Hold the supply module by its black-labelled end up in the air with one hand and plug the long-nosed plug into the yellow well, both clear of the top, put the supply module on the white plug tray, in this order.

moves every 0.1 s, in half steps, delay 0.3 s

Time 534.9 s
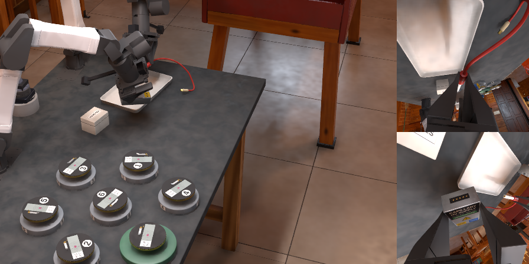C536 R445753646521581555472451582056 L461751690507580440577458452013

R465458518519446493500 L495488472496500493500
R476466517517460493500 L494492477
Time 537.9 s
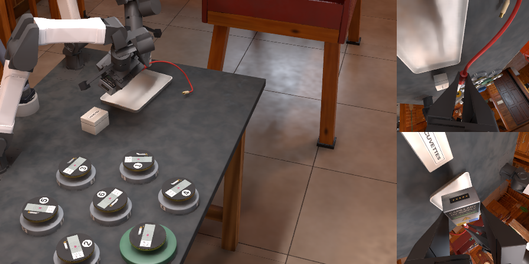C536 R433745650486572568430445545056 L458749681508575435569449450013

hold
hold
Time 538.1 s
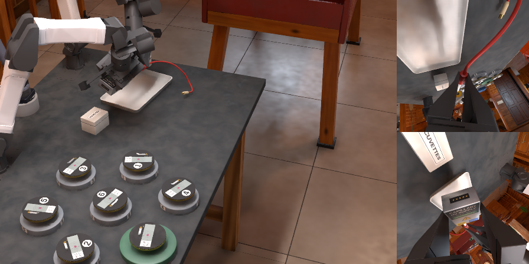C536 R433745650486572568430445545056 L458749681508575435569449450013

hold
hold
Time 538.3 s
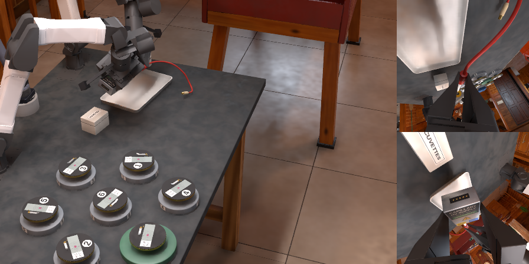C536 R433745650486572568430445545056 L458749681508575435569449450013

hold
hold
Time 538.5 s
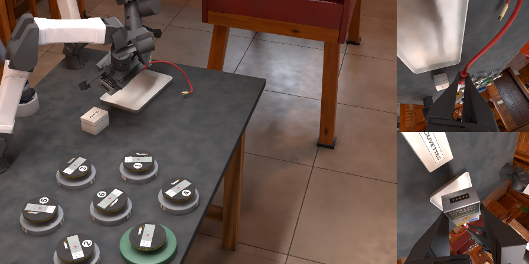C536 R433745650486572568430445545056 L458749681508575435569449450013

hold
hold
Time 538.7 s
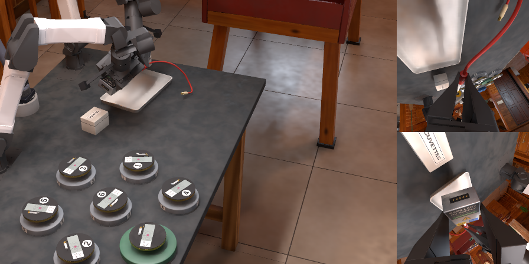C536 R433745650486572568430445545056 L458749681508575435569449450013

L498498492495502495500
L497494488492502492500
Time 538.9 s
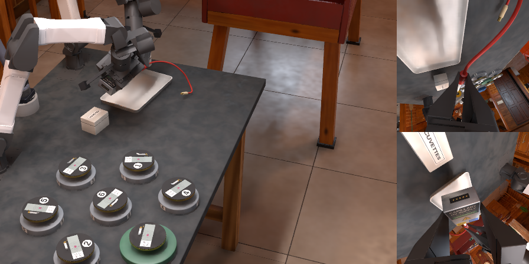C536 R433745650486572568430445545056 L458749681508575435569449450013

L494492487488502487500
L495490483485500481500
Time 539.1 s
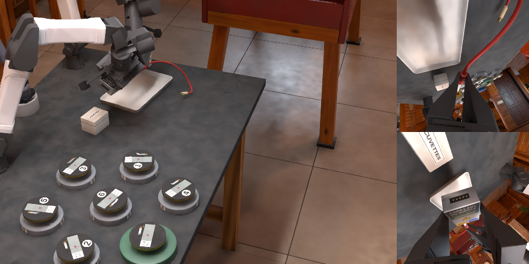C536 R433745650486572568430445544056 L458749681508575435569448450013

L495492483483500484500
L498492486486502487500
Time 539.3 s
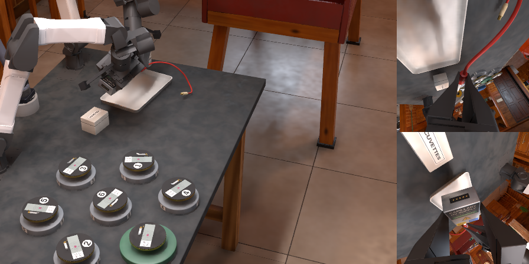C536 R433745650486572568430445545056 L457749680510573433568446451013

L500494492
hold
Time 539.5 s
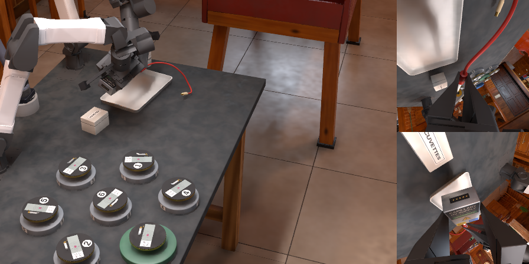C536 R433745650486572568430445545056 L456748678514569429565439454013

L501494496
hold
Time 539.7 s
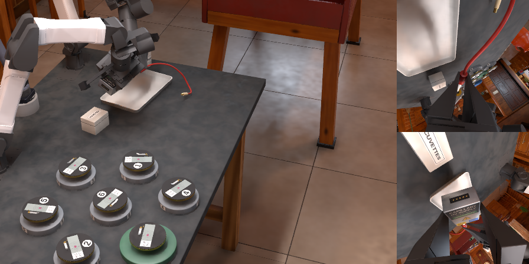C536 R433745650486572568430445544056 L456748678516566427563436456013

hold
hold
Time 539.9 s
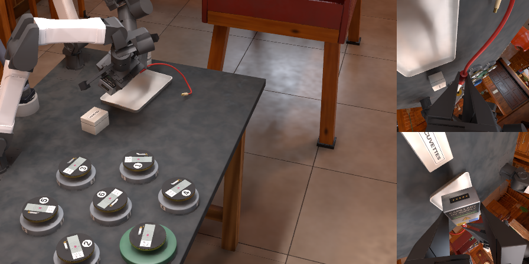C536 R433745650486572568430445545056 L456748677516566427563436456013

hold
hold
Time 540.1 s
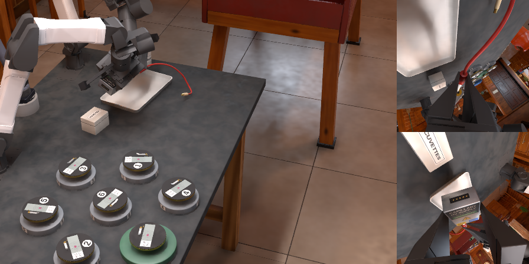C536 R433745650486572568430445545056 L456748677516566427563436456013

hold
hold
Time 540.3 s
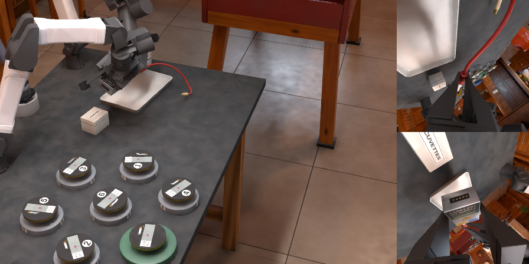C536 R433745650486572568430445544056 L456748677516566427563436456013

L501492496499500496500
L501488498
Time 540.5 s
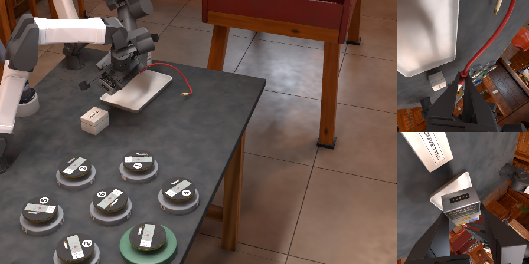C536 R433745650486572568430445544056 L456748677516566427563436456013

L501486498
L501486496499500496500
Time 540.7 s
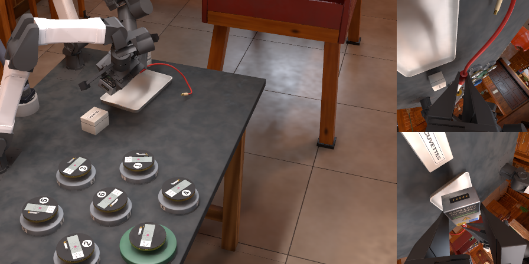C536 R433745650486572568430445545056 L456748677516566427563436456013

L503486495
L502486493
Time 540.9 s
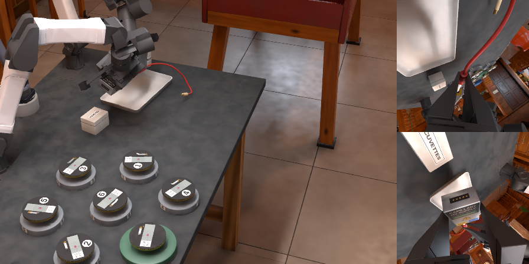C536 R433745650486572568430445545056 L456748677516566427562436456013

L502490491499500496500
L498492492
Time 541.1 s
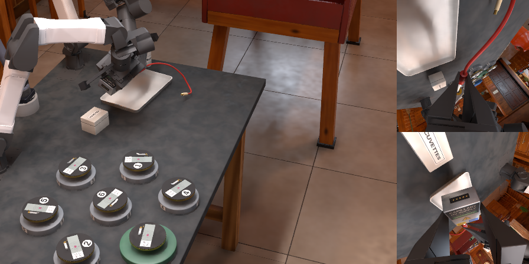C536 R433745650486572568430445544056 L456748677517566427562436456013

L497492490
L497494490
